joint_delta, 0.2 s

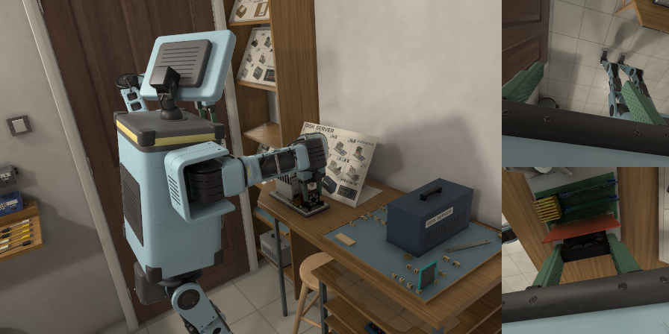R joints 98 6 -108 64 -84 72 147, 532 -29 71, 1 0 -100, 100 1 1, 59. L joints 13 118 11 119 121 -88 31, 312 410 348, 0 0 -100, 0 -100 0, 110. Torso joints 508. Base. Camera -308 -1102 791, 43 81 -39, 85 -51 -12

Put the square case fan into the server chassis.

R494498498494498496497490 L497501501499500501499500 B500500500
